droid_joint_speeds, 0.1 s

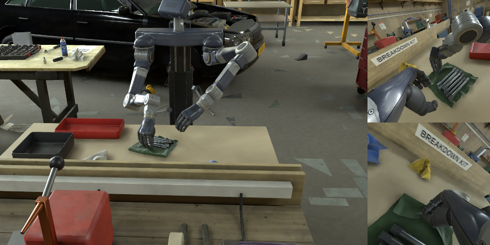R joints 13 42 -42 76 3 -74 46, 635 -111 857, 10 7 -99, 97 -24 8, 0, tips 17 40 125, 25 52 126, 4 47 125, -13 47 122, -27 49 109. L joints 32 104 -125 80 -5 22 132, 559 44 937, -12 -39 -91, -75 64 -17, 44, tips 15 -17 124, 21 -76 125, 4 -77 125, -13 -77 122, -27 -79 109. Torso joints 560. Base. Camera 2231 146 1744, -90 -5 -43, -5 100 -1

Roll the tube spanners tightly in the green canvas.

[-0.01, 0.03, -0.01, -0.06, -0.08, 0.11, 0.02, 1.00, 0.000, 0.000, 0.000, 0.000, 0.000, 0.000, 0.000, 0.000, 0.000, 0.000, 0.000, 0.000, 0.000, 0.000, 0.000, 0.00, 0.00, 0.00, 0.00, 0.00, 0.00, 0.00, 0.54, 0.000, 0.000, 0.000, 0.000, 0.000, 0.000, 0.000, 0.000, 0.000, 0.000, 0.000, 0.000, 0.000, 0.000, 0.000, 0.000, 0.000, 0.000, 0.00]
